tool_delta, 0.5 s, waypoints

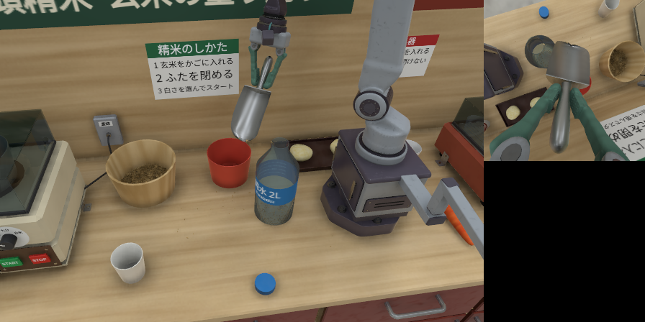R 53 437 778, -14 96 -24, -91 -2 42, 15. Camera 800, 0 67 74, 100 -1 0

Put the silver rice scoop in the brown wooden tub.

R528659621478521550487
